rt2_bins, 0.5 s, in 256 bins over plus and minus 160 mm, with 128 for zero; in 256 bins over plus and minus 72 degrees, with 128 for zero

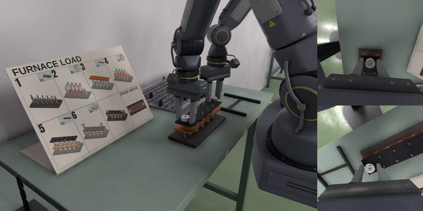R 364 -122 90, 0 1 -100, 42 91 1, 38. L 381 83 88, 0 0 -100, 99 -12 0, 38. Base. Camera 100 716 418, 47 -79 -39, -86 -51 -1

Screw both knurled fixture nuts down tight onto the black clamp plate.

0 128 127 128 128 127 233 166 128 128 128 128 128 227 167 128 128 128
